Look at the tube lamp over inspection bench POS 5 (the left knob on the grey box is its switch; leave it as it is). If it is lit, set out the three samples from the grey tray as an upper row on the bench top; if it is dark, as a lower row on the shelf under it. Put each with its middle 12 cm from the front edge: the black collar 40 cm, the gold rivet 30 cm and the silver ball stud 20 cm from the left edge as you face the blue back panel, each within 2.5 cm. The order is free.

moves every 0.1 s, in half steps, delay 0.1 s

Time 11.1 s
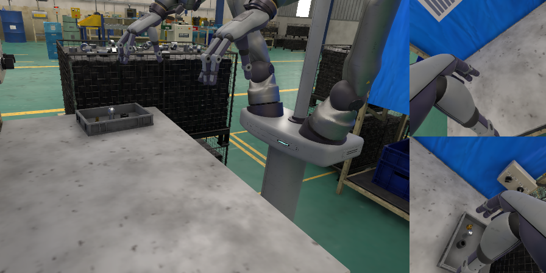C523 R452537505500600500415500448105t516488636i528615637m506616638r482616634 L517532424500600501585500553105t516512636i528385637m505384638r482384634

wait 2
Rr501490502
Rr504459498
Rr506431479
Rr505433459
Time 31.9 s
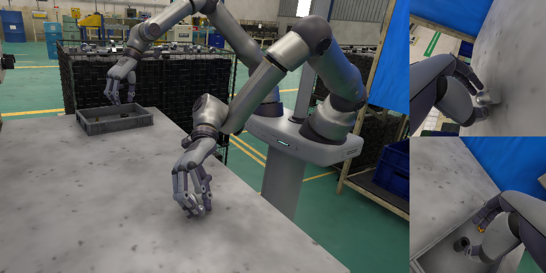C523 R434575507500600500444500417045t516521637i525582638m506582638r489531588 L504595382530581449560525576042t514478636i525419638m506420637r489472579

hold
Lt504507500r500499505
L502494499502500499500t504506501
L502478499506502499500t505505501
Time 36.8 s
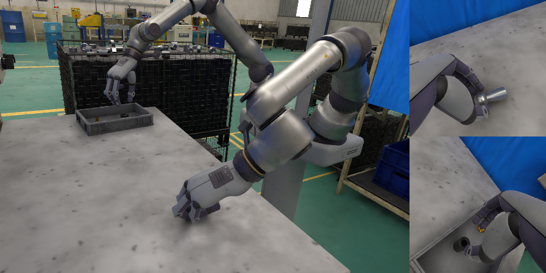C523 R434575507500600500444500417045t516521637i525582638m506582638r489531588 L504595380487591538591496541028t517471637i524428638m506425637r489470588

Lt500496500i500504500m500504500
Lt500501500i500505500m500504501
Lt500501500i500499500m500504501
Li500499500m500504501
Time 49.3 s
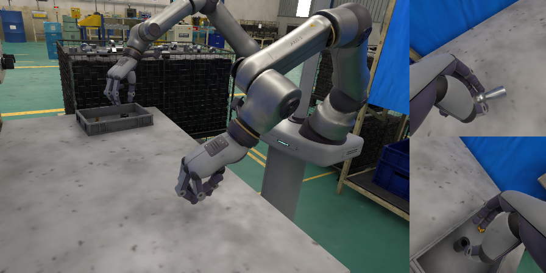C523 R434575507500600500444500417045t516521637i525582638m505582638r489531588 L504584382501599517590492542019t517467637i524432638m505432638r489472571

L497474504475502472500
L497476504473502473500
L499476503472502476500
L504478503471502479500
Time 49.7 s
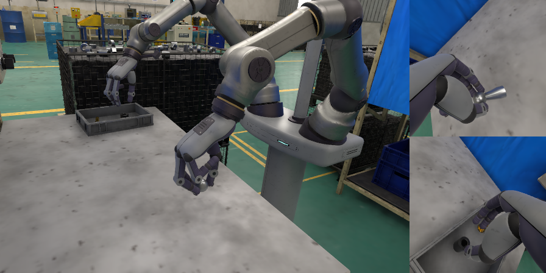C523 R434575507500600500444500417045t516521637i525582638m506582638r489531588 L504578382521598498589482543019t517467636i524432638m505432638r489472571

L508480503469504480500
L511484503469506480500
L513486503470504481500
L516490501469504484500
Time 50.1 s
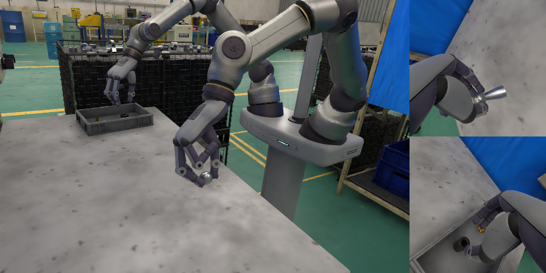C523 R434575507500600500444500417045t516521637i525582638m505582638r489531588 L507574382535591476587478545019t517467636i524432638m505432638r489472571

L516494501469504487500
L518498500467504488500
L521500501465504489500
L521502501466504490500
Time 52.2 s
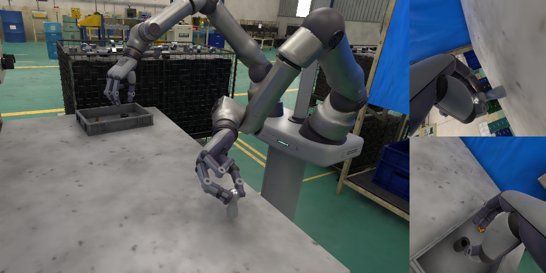C523 R434575507500600500444500417045t516521637i525582638m506582638r489531588 L521585380548540422586500552019t517467636i524432637m505432638r489472571

L500510500
L500504500
hold
hold
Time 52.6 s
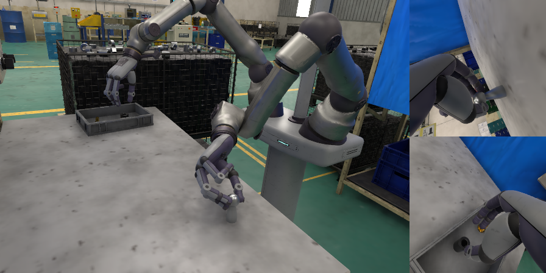C523 R434575507500600500444500417045t516521637i525582638m506582638r489531588 L521587380548540422585500552019t517467636i524432637m505432638r489472571

Lt500490498i500505499m500505498
Lt500499500i500499500m500499500
Lt500501500
Lt500501500i500498500m500498500
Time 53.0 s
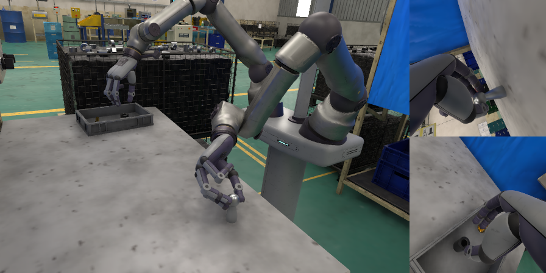C523 R434575507500600500444500417045t516521637i525582638m506582638r489531588 L521587380548540422586500552021t517469637i524431638m506431638r489472571

Lt500502500i500498500m500498500
Lt500502500i500497500m500497500
Lt500508500i501492500m500491500r500500507
Lt500510500i501489500m500489500r500499510
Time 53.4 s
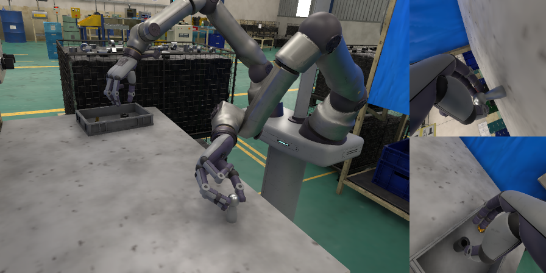C523 R434575507500600500444500417045t516521637i525582638m506582638r489531588 L521587380548540422586500552030t517473637i524426638m505426638r489472572

Lr500499510
Lt500503500r500498510
Lr500498508
hold
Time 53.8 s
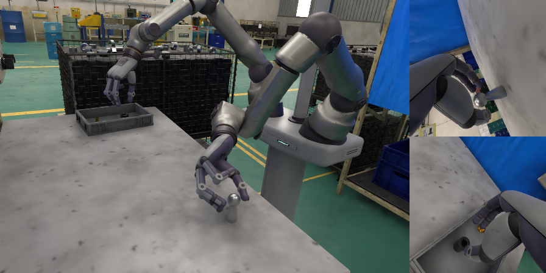C523 R434575507500600500444500417045t516521637i525582638m506582638r489531588 L521587380548540422586500552046t516480637i525418638m505418638r489470586

L496488506
L490466516
L487440522503500501500
L487416522507500505500
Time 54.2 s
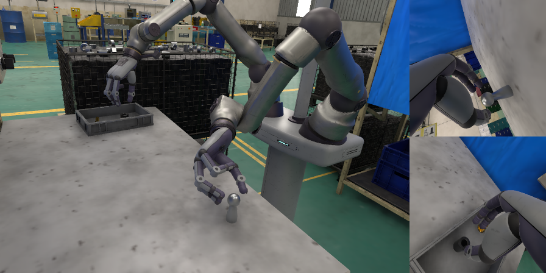C523 R434575507500600500444500417045t516521637i525582638m505582638r489531588 L519580383547540422586500552046t516480637i525417638m505418638r489469588

L496402518516500510500
L509400509525500514500
L523406502529500517500
L532414502530500519500
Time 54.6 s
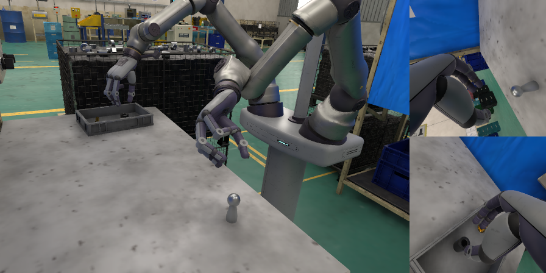C523 R434575507500600500444500417045t516521637i525582638m505582638r489531588 L520560386543557430586500552046t516480637i525417638m505418638r489469588

L539426502531500520500
L545432504532500519500
L547438503531500518500
L546438501531498518500
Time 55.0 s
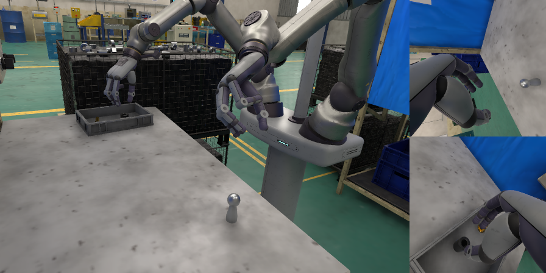C523 R434575507500600500444500417045t516521637i525582638m506582638r489531588 L529545387533577445586500551046t516480637i525417638m506418638r489469588

L547438501531498518500
L548438502531500518500
L548438502530500519500
L549436504530498519500
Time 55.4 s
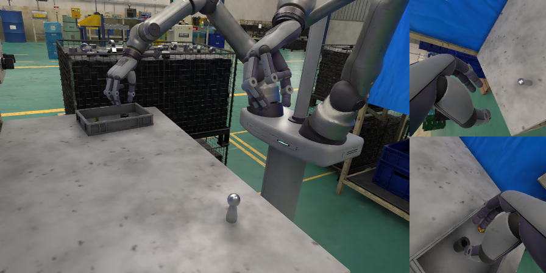C523 R434575507500600500444500417045t516521637i525582638m505582638r489531588 L539532388521591465586500552046t516480637i525417638m505418638r489469588

L554430504531498516500
L556428505530500514500
L548436507524502512500
L537452506516500510500
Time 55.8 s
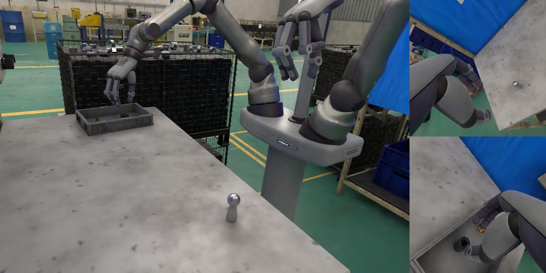C523 R434575507500600500444500417045t516521637i525582638m505582638r489531588 L549517390509598484586501552046t516480637i525417638m506418638r489469588

L522474504509500504500
L510490502
hold
L500500500
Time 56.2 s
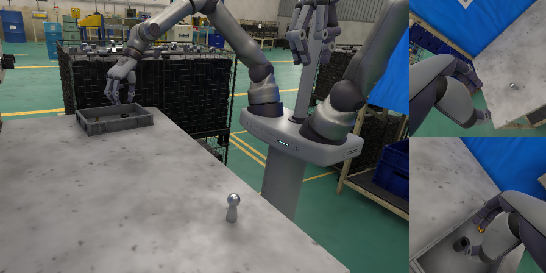C523 R434575507500600500444500417045t516521637i525582638m506582638r489531588 L552514391507599488586500552046t516480637i525417638m505418638r489469588

hold
R501512502500498500500
R501532506
R501548506
R502554504
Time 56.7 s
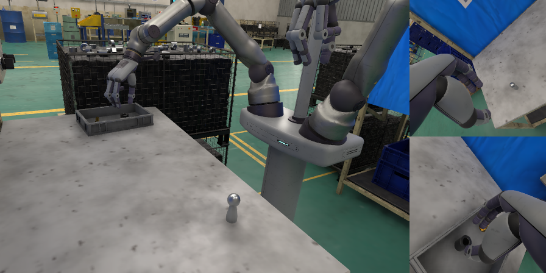C523 R434579508500600500445500416045t516521637i525582638m505582638r489531588 L552514391507599488586500552046t516480637i525417638m505418638r489469588

R501548502
R501534502
R501520502
hold
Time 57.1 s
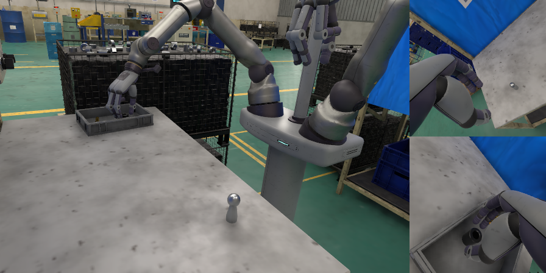C523 R434588508500600500445500416045t516521637i525582638m505582638r489531588 L552514391507599488586500552046t516480637i525417638m505418638r489469588

hold
hold
Rt500507500i500496500m500496500
hold
Rt500506499i500496500m500496500
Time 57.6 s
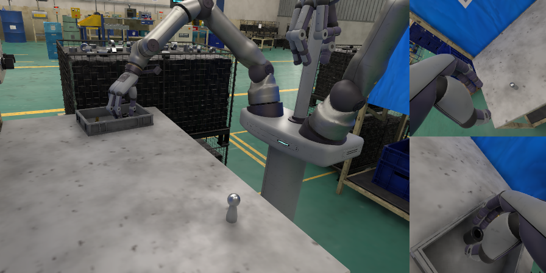C523 R434589508500600500445500416037t517525637i525579638m505579638r489531588 L552514391507599488586500552046t516480637i525417638m505418638r489469588

Rt500505499i500496500m500496500
Rt500504500i500496500m500496500
Ri500496500m500496500
Rt500503500i500496500m500496500
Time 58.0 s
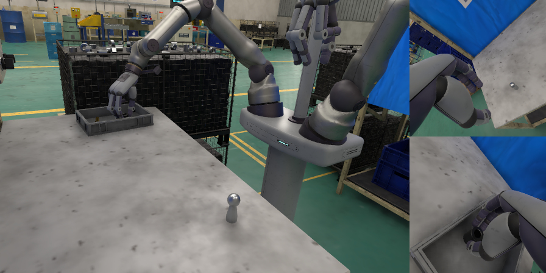C523 R434589508500600500445500416027t517530637i525574638m506574637r489531588 L552514391507599488586500552046t516480637i525417638m505418638r489469588

Rt500504500i500496500m500496500
Rt500499500i500496500m500496500
Rt500501500i500501500m500499500
Rt500507498i500498499m500498499r500499498
Rt501514497i500496499m500496498r500498495
Rt501516495i499493498m500493497
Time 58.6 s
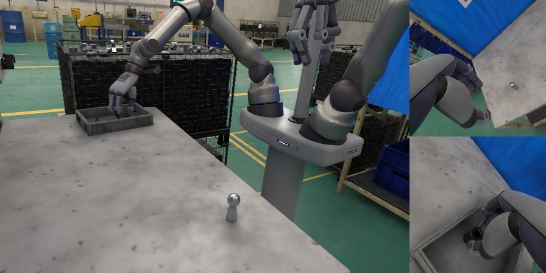C523 R434589509500600500445500416023t517532637i524572638m505572638r489530586 L552514391507599488586500552046t516480637i525417638m506418638r489469588

Rt501514496r500499495
R499486498t501514496i499492498m500492497r500499495
R501460497r500499495
R505434493500498500500r500499495
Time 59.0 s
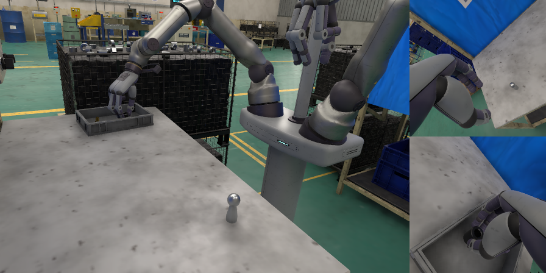C523 R435585508500600500445500416022t517533636i524571638m505572638r489528579 L552514391507599488586500552046t516480637i525417638m505418638r489469588

R511412483500494500500r500499495
R527422461500492500500r500499495
R547456438499490498500r500500495
R560488420499488498500
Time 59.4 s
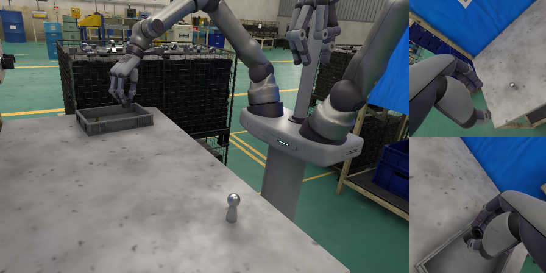C523 R441570500500600500450500413021t517533636i524571638m505571638r489527573 L552514391507599488586500552046t516480637i525417638m506418638r489469588

R564502414500486500500
R565508415500486500500
R566510414500484500500
R565510413500484500500
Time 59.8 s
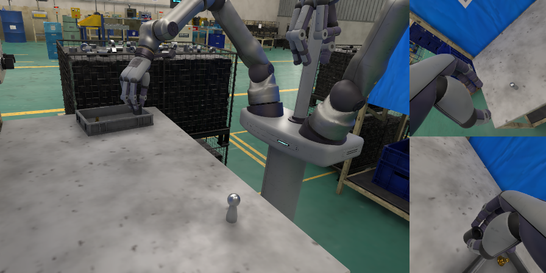C523 R455571481500600500460500408021t517533636i524571638m505571638r489528571 L552514391507599488586500552046t516480637i525417638m505418638r489469588

R563510416500484500500
R565508413497484499500
R565508413497484499500
R565508415500484500500
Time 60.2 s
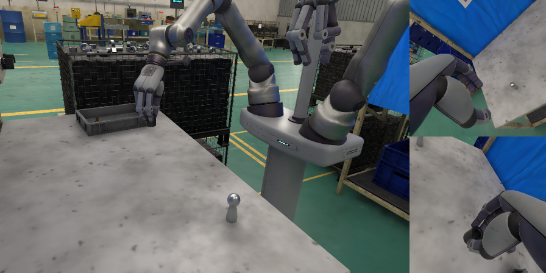C523 R469574462500600500471500404021t517533636i524571638m505571638r489528571 L552514391507599488586500552046t516480637i525417638m505418638r489469588

R565510415500482500500
R564508414497484499500
R565508413497484499500
R565508415498486501500
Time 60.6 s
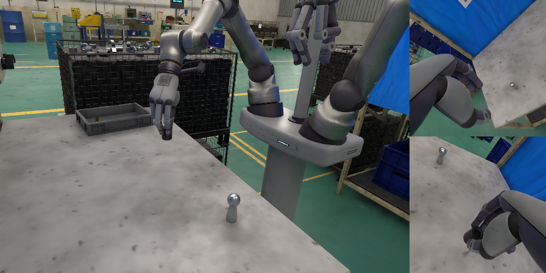C523 R483576443500600500484500401021t517533636i524571638m505571638r489528571 L552514391507599488586500552046t516480637i525417638m506418638r489469588

R565510415500488500500
R560520420500488500500
R552538431499490498500
R539550449497492499500
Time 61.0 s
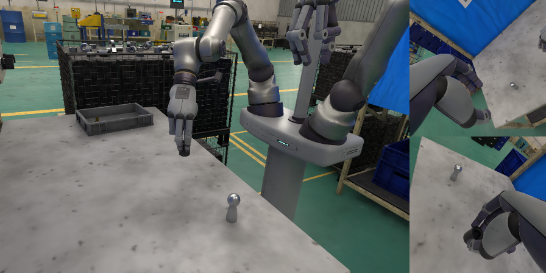C523 R496581426501600501492501400021t517533636i524571638m505571638r489528571 L552514391507599488586500552046t516480637i525417638m505418638r489469588

R519550472498496501500
R506542490
R502528499
R499516503
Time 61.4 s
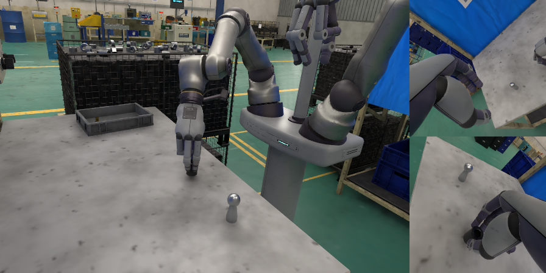C523 R499590422500600500494500400021t517533636i524571638m505571638r489528571 L552514391507599488586500552046t516480637i525417638m506418638r489469588

R498504501
hold
hold
Rt500511498i500494499m500494498r500500499
R500500500t500504499i500498499m500498499
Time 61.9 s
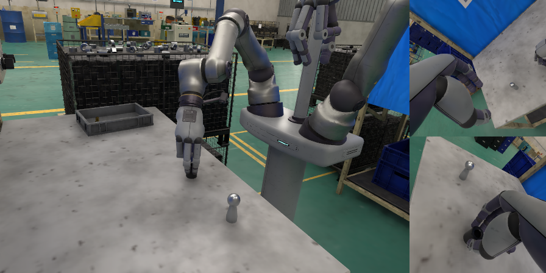C523 R499590422500600500494500400021t517533636i524571638m505571638r489528571 L552514391507599488586500552046t516480637i525417638m506418638r489469588

Rt500499500i500501500m500501500r500500501
Ri500502500m500502500r500500501
Rt500499500i500502500m500502500
Rt500498500i500502500m500502500
Rt500494500i501505500m500505500r500500503
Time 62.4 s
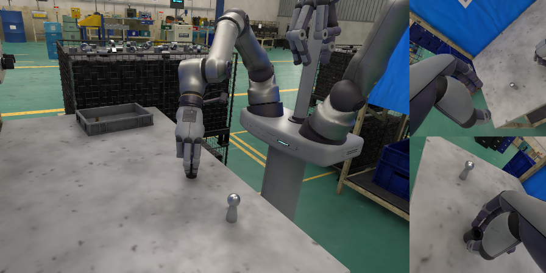C523 R499590422500600500494500400027t517530637i525574638m506574638r489528572 L552514391507599488586500552046t516480637i525417638m505418638r489469588

Rt500493500m500505500r500501509
Rt500495500i500504500r500502510
Rr500502510
R500496500r500502508
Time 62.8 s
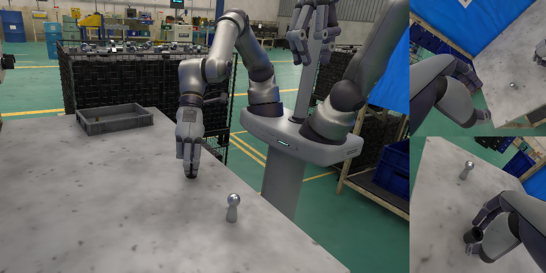C523 R499590422500600500494500400038t517524637i525579638m506579638r489529582 L552514391507599488586500552046t516480637i525417638m505418638r489469588

R500474500
R498446501r500501503
R489424510
R474416524501500502500
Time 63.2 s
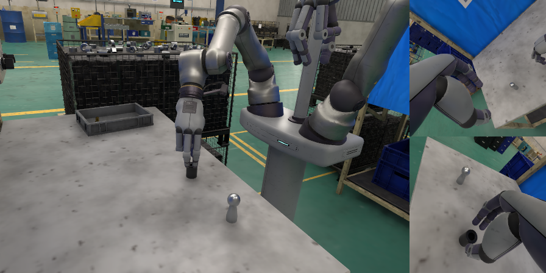C523 R498580423500600500494500400038t517524637i525579638m506579638r489531588 L552514391507599488586500552046t516480637i525417638m506418638r489469588

R451440545500502504500
R433470561500502504500
R424488570502502504500
R423494573503502505500
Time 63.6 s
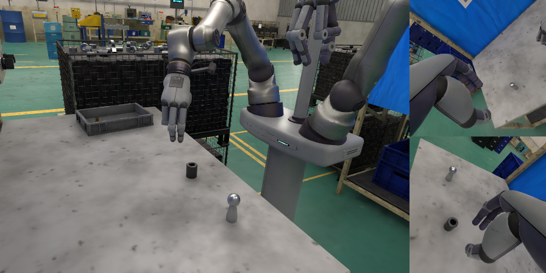C523 R485571436497600500493500400039t517524637i525579638m505579638r489531588 L552514391507599488586500552046t516480637i525417638m505418638r489469588

R421496574501502506500
R421496574501502506500
R420498572501504506500
R422498571502504508500
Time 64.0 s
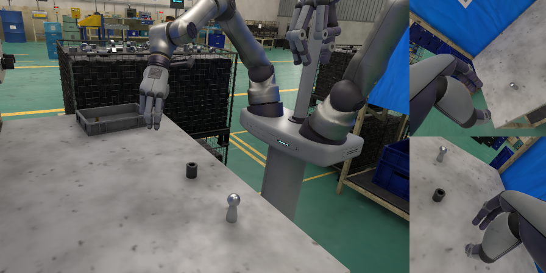C523 R467570452492600500491500400039t517524637i525579638m505579638r489531588 L552514391507599488586500552046t516480637i525417638m505418638r489469588

R421498574502502508500
R423496573501502506500
R422496571501504506500
R422496571502504508500
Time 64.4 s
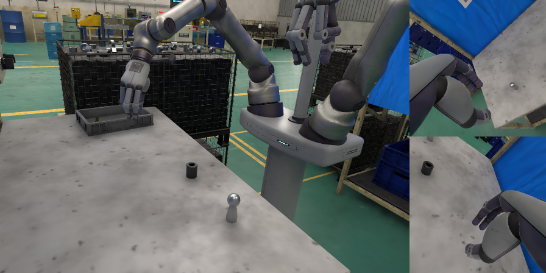C523 R450570468487599501488500401039t517524637i525579638m506579638r489531588 L552514391507599488586500552046t516480637i525417638m506418638r489469588

R419498575
R422498571501502506500
R420498572501502506500
R422498571501502506500
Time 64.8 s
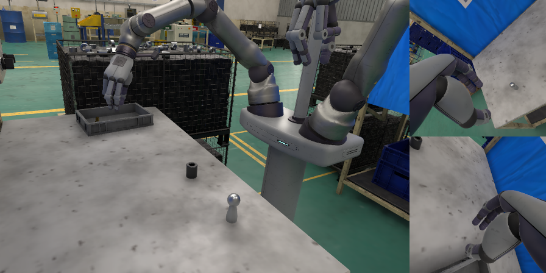C523 R432569484482598502487500401039t517524637i525579638m505579638r489531588 L552514391507599488586500552046t516480637i525417638m506418638r489469588

R425510568
R433520561502502504500
R452530542
R477530521
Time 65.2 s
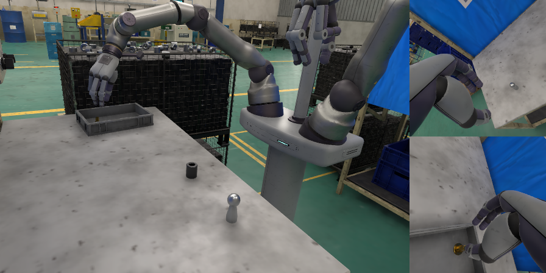C523 R418573497480598503486500401039t517524637i525579638m505579638r489531588 L552514391507599488586500552046t516480637i525417638m505418638r489469588

R490522507
hold
hold
hold
R493518499499502503500t500505500i500496500m500495500
